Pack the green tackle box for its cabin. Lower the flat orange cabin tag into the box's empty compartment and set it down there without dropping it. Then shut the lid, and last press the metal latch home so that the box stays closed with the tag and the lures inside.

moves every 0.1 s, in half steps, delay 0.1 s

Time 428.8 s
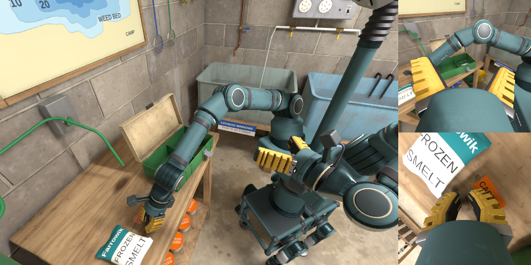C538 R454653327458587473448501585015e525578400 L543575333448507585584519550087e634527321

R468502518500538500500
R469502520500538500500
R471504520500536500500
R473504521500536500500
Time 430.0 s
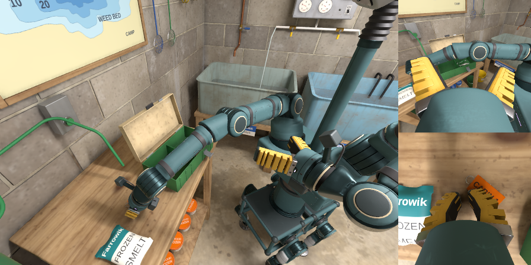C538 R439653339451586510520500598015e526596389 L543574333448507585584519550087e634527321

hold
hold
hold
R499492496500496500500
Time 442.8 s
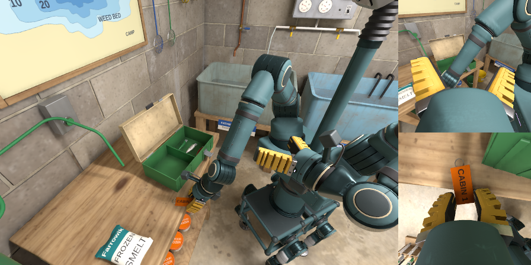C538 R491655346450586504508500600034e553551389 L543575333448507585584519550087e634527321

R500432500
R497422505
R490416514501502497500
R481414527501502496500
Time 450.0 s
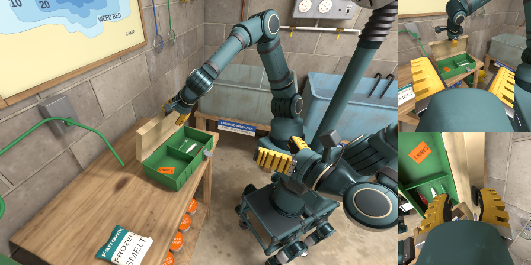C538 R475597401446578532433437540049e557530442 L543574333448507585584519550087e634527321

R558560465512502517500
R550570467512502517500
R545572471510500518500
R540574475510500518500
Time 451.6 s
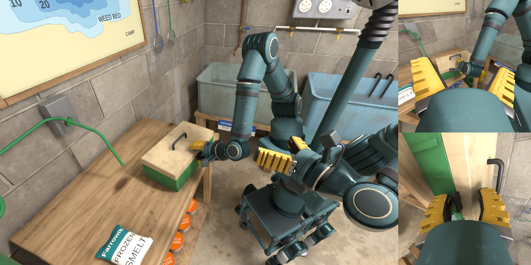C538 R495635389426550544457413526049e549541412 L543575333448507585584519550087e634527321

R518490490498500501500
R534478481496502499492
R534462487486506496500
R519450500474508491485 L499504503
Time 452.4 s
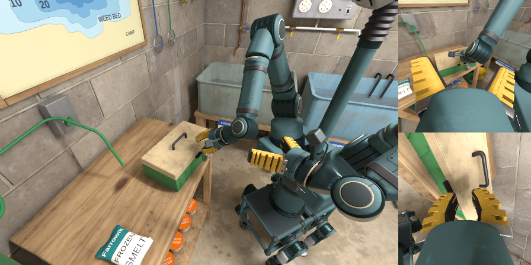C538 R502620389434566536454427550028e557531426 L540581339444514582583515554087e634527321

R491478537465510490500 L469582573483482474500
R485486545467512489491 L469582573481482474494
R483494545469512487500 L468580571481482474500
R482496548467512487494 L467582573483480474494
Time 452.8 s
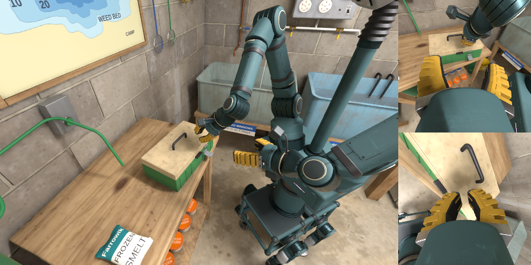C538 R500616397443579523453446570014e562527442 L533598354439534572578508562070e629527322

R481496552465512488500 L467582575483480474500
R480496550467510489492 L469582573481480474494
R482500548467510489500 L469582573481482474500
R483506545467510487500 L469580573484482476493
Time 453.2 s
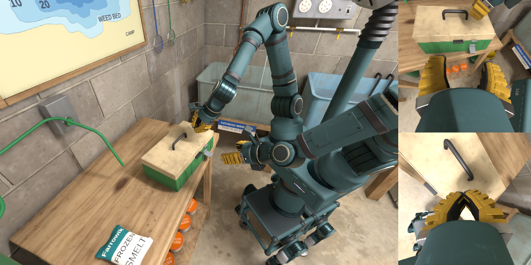C538 R496615407451587506456469584000e568526454 L526616370439554557569502572060e615529324

R480514544467510489500 L470580572484482476500
R479520540469510489500 L470580572481482474492
R483520533474510491500 L470576570482482476500
R486516523481508493500 L470578570484482476500
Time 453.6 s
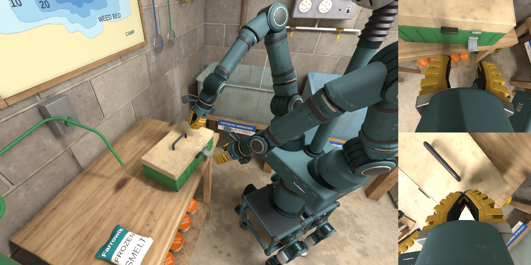C538 R491618416458590489461493592000e570526461 L520633385444572542560500580048e596532337

R493508513491502497500 L474562557486484481500
L481544540489488487500e468518590
L490522520e485510553
L496508508497498499500
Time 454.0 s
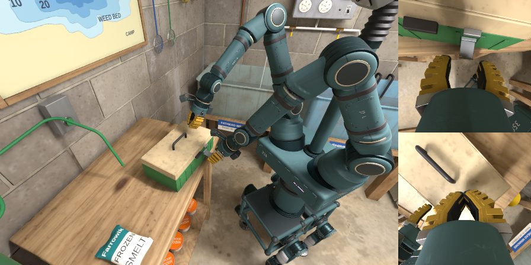C538 R490620419459590484463500593000e569527462 L515645396451582530552500586048e584536360

L498502501
hold
hold
R500520500 L495510504500500500492
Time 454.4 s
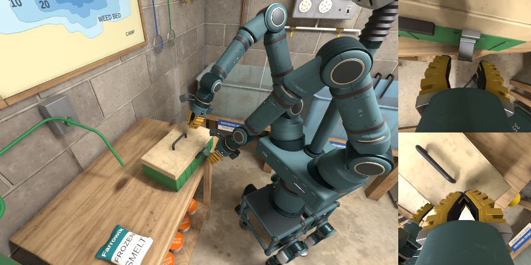C538 R490620419459590484463500593000e569527462 L515646397451582529551500586048e583536364

R500538500 L490520507
R501540502 L486522509
R501528502 L487518506
R502514499 L495510504
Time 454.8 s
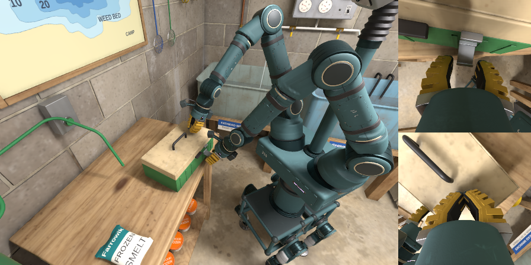C538 R490627419460590484463500593000e566528460 L513649398451582529551500586042e581538366

hold
L500500500
L499500498500500500476
hold
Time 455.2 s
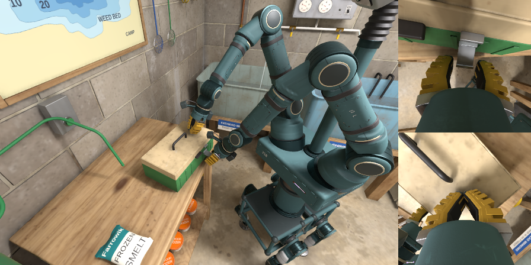C538 R490627419459590484463500593000e565528460 L512650398451582529551500586037e580539367

hold
hold
L501498502
L504486499504500505500
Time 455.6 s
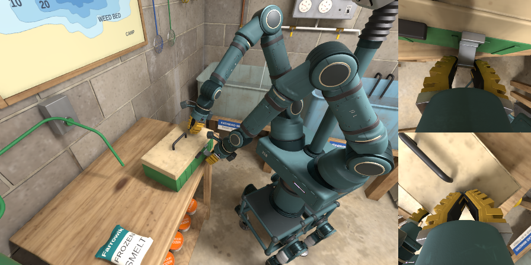C538 R490627419459590484463500593000e565528460 L512650398451582529551500586026e580539367

L506470498508500512500
L502460499512500517500
L493458504510500518500
L486464509509500516500
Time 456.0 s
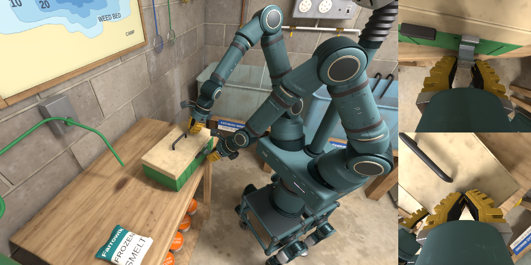C538 R490627419459590484463500593000e565528460 L513644398444575534551500586026e583537367

L483472512508500512512
L488484508505500509500
hold
hold
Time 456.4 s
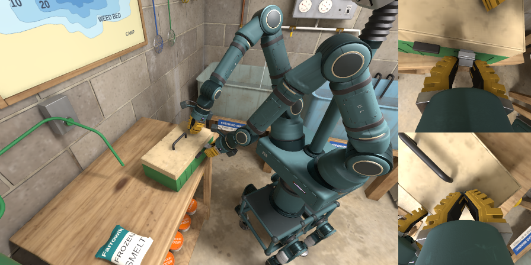C538 R490627419459590484463500593000e565528460 L511640399438570537551500586023e586535369

hold
hold
L503502497
L513508489
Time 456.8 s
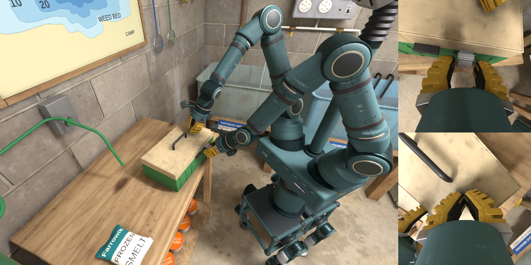C538 R490627419459590484463500593000e565528460 L511639399438569537551500586037e586535369

L526512483503500503500
L530514482
L525512486501500504500
L514508491
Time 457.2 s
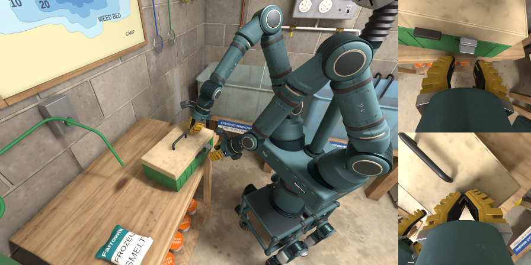C538 R490627419459590484463500593000e565528460 L516642396437568538551500586037e586535369

hold
hold
L500500500500500500463
hold
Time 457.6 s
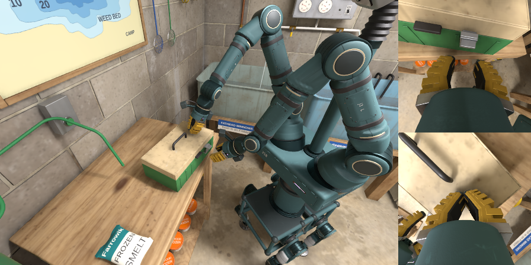C538 R490627419459590484463500593000e565528460 L517642396436567538551500586037e587535370

hold
hold
hold
hold
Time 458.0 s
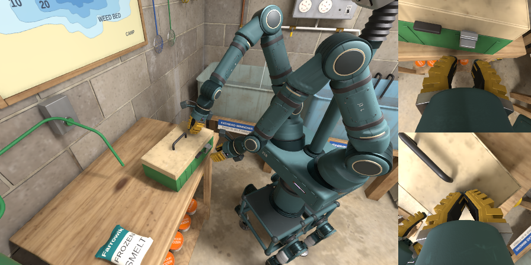C538 R490627419459590484463500593000e565528460 L517642396436567538551500586019e587535370

hold
hold
hold
hold
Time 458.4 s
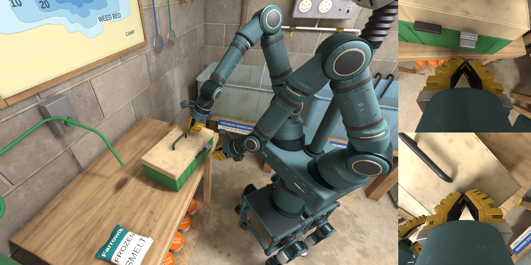C538 R490627419459590484463500593000e565528460 L517642396436567538551500586000e587535370

R499510498 L492496502
R499516498 L485492507
R499522496 L486488509
R499528496 L487486506
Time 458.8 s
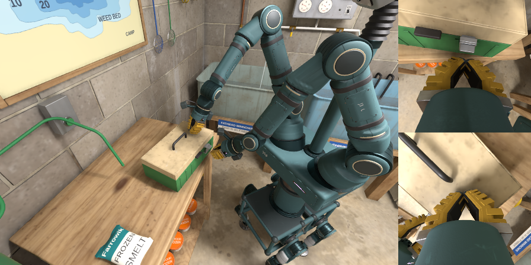C538 R490628419459590484463500593000e564528460 L515641397436567538551501586000e587535370

L485488507
R499528496499502498500 L483494507
L483496507
L478492511
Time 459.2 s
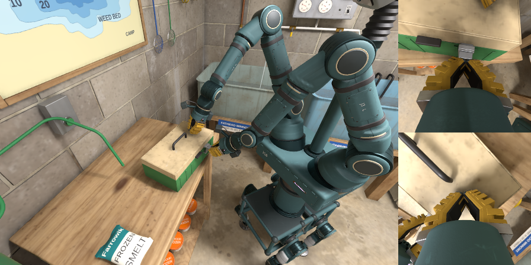C538 R490628419458589484463500593000e564528459 L514639398436567537551501586000e587534369

L475490512
L475490514
hold
R503528495
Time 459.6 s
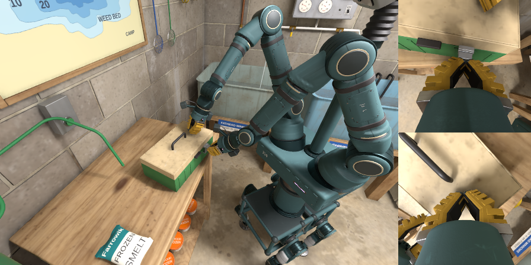C538 R490628419458589484464500593000e564528459 L512638398437568537551501586000e587534369

hold
hold
hold
L503498501
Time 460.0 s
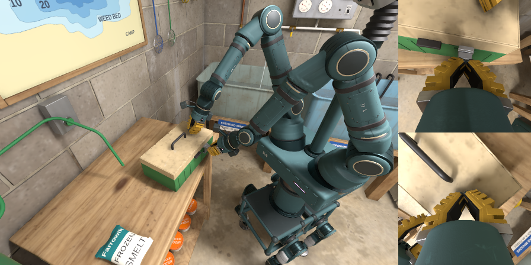C538 R490628419458589484464500593000e564528459 L512638398437568537551501586000e587534369

R503524495 L520500485503502501525
R503504497 L537494457498500494500
R502480499501500497510 L540478435494500489540
R503446510500500500506 L538464429491500484540
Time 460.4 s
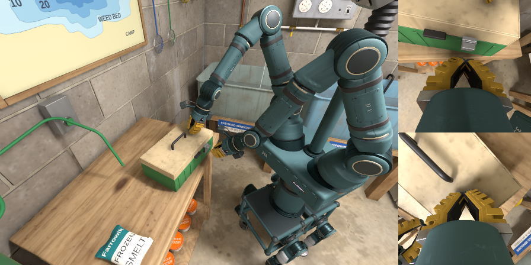C538 R490627419459590484464500593000e564528460 L517636392438569537551500586000e590532365

R505420522500500500540 L534458428490500482540
R512424538500500500540 L526464442491500486540
R516436550500498500540 L514476458493500492540
R517440560500500500540 L507486477496500495540
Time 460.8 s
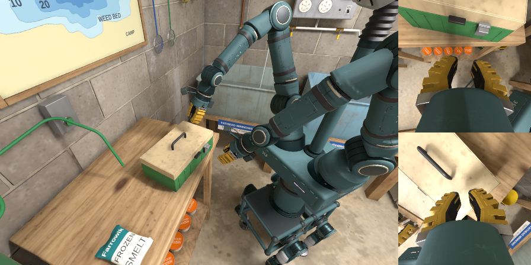C538 R492612424459590484464500593015e574526465 L524629379446577532551500586041e601528343

R520442563500500500540 L504494492499500496540
R518454549500500500539 L502500499499500498525
R511466534
R506482519
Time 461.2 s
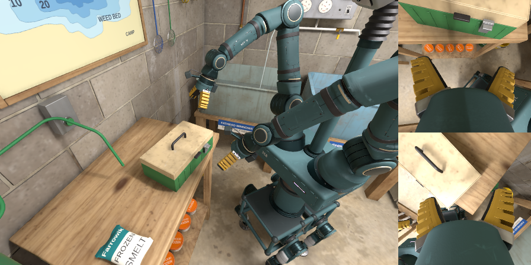C538 R496601436459590484464500593087e588525471 L524627377447579531551500586087e603529334

L500500500
hold
hold
hold
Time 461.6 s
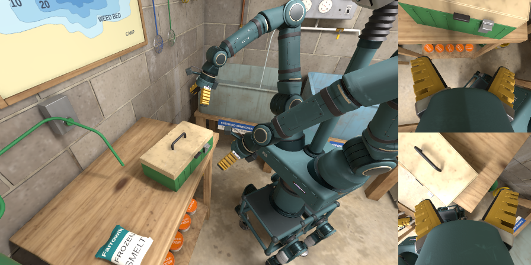C538 R496599437459590484464500593087e590525472 L524627377447579531551500586087e603529335

hold
hold
hold
hold
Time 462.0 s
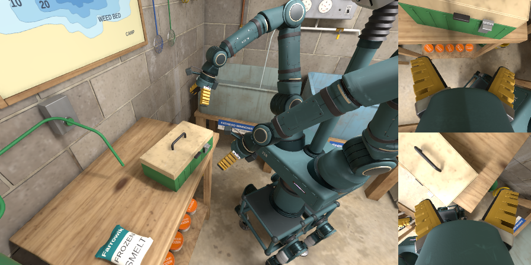C538 R496600437459590484464500593087e590525472 L524627377447579531551500586087e603529335

hold
hold
hold
hold
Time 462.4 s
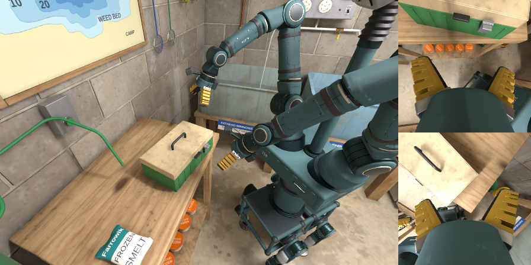C538 R496600437459590484464500593087e590525472 L524627377447579531551500586087e603529335

hold
hold
hold
hold
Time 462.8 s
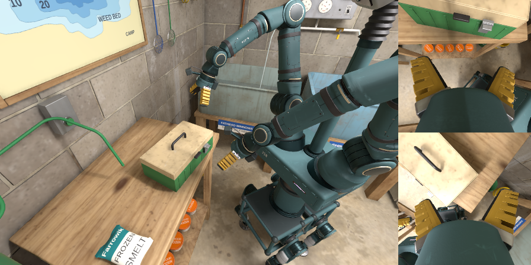C538 R496600437459590484464500593087e590525472 L524627377447579531551500586087e603529335

hold
hold
hold
hold
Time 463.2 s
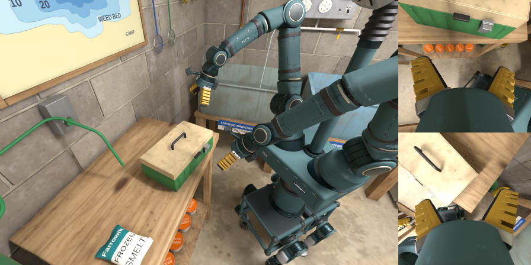C538 R496600437459590484464500593087e590525472 L524627377447579531551500586087e603529335

done
